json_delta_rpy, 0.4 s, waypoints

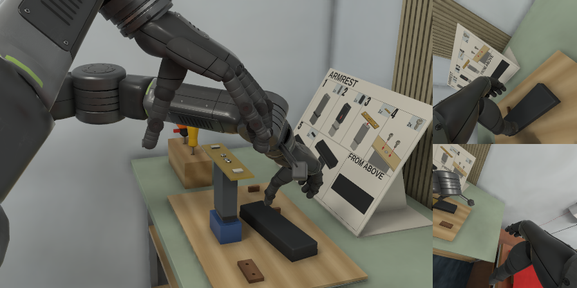R 556 -64 1060, 0 0 -100, 100 0 0, 96, tips 15 -12 123, 21 106 124, 4 106 125, -13 107 122, -28 104 102. L 739 274 820, -14 37 -92, -93 -36 0, 76, tips 15 -1 124, 21 -93 125, 4 -92 126, -13 -93 122, -28 -94 108. Camera 527 -570 1236, 8 94 -34, 100 -8 0

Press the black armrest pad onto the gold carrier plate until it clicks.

{"right": {"position": {"x": 0.2, "y": -0.3, "z": 0.0}, "rotation": {"roll": 0.1, "pitch": 0.0, "yaw": 0.0}}, "left": {"position": {"x": -1.9, "y": -25.3, "z": -32.4}, "rotation": {"roll": 1.6, "pitch": 0.4, "yaw": 1.0}, "thumb": {"thumb_x": -0.2, "thumb_y": 0.0, "thumb_z": 0.0}, "index": {"index_x": -0.1, "index_y": -0.6, "index_z": 0.8}, "middle": {"middle_x": 0.0, "middle_y": -0.2, "middle_z": 0.0}, "ring": {"ring_x": 0.1, "ring_y": -0.4, "ring_z": 0.1}, "little": {"little_x": 0.1, "little_y": -0.2, "little_z": -0.1}}}
